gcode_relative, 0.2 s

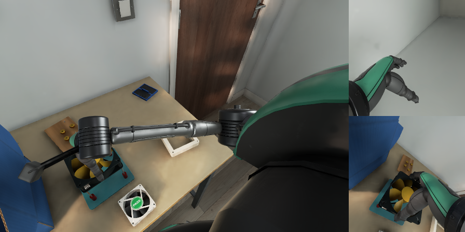R 398 -20 121, -3 8 -100, 100 6 -2, 96, tips 16 -17 121, 21 111 121, 4 111 123, -12 111 119, -28 104 102. L 406 436 742, 99 -7 15, -3 -96 -27, 96, tips 15 12 123, 21 -106 124, 4 -106 125, -13 -107 122, -28 -104 102. Base. Head -39 46. Camera 88 -51 567, 50 -44 -75, -63 -78 4

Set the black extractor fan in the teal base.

T1 G91 G1 X0.3 Y-0.1 Z-23.1
T1 M100 (thumb) 1.6 5.7 0.5
T1 M100 (index) -0.4 0.9 0.1
T1 M100 (middle) -0.9 2.4 -0.6
T1 M100 (ring) 0.1 3.1 -0.9
T2 G91 G1 X-0.4 Y0.1 Z0.1
